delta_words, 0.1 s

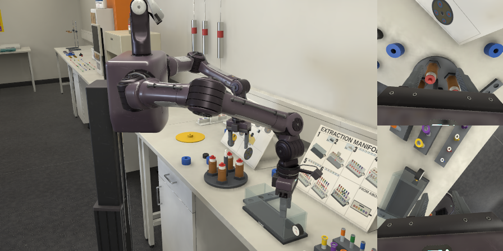R 293 640 1039, 0 100 0, -45 0 -89, 53. L 224 670 1679, 0 100 0, 83 0 -56, 72. Base. Camera 810, -1 32 95, 100 2 0

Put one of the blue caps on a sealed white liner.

R left 1 tipaway 0 L left 36 down 15 away 32 ccw 2 close 1 B500500500
